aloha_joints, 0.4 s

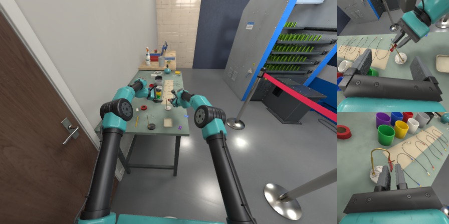R joints -12 69 44 46 20 79, 931 23 93, 69 58 -42, 72 -56 41, 16. L joints -1 62 39 47 56 -119, 892 126 168, 42 -81 -41, -85 -19 -49, 94. Camera 56 5 663, 78 5 -63, 6 -100 0
[-0.017, 1.075, 0.689, 0.823, 0.986, -2.073, 1.00, -0.215, 1.209, 0.773, 0.800, 0.351, 1.376, 0.17]

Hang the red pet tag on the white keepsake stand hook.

[-0.018, 1.075, 0.689, 0.823, 0.985, -2.073, 1.00, -0.192, 1.143, 0.873, 0.898, 0.344, 1.261, 0.59]
